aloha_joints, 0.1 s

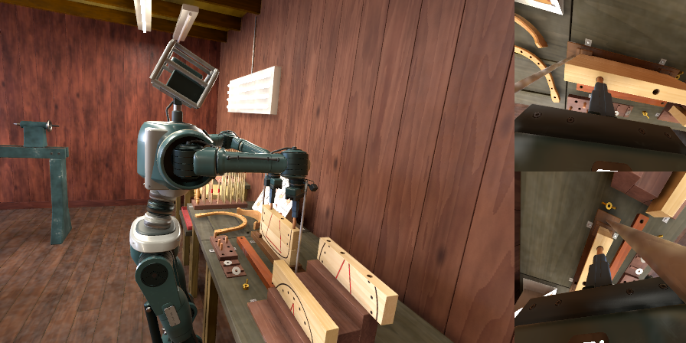R joints 93 20 -101 83 -89 81 -64, 508 -76 264, 4 -4 -100, -81 -59 -1, 0. L joints 93 35 -104 89 -88 77 -126, 507 168 248, 2 0 -100, 1 -100 0, 0. Torso joints 474. Base. Camera -55 -1059 653, 35 92 -19, 94 -34 8
[1.621, 0.613, -1.815, 1.551, -1.535, 1.347, -2.198, 0.00, 1.624, 0.357, -1.771, 1.449, -1.546, 1.415, -1.113, 0.00, 0.474, 0.000, 0.000, 0.000]

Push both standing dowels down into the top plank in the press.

[1.577, 0.603, -1.835, 1.528, -1.553, 1.316, -2.208, 0.00, 1.614, 0.348, -1.775, 1.429, -1.548, 1.410, -1.123, 0.00, 0.472, 0.000, 0.000, 0.000]
